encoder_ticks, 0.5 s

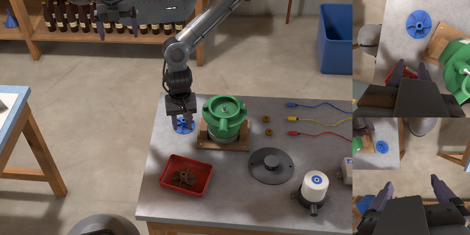R joints 141 33 -91 128 -84 50 -172, 299 -112 1158, 0 0 -100, 0 -100 0, 94. L joints 119 10 -128 98 -54 24 -4, 487 60 911, 0 0 -100, 0 100 0, 36. Torso joints 578. Base. Camera 1409 34 1973, -67 1 -74, 8 100 -6
3647,2424,1014,3502,1097,2613,86,94,3407,2160,590,3167,1435,2323,2004,36,578,0,0,2048

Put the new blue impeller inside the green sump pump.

3646,2423,1015,3502,1097,2613,87,94,3463,2183,586,3305,1470,2297,1375,36,579,0,0,2048
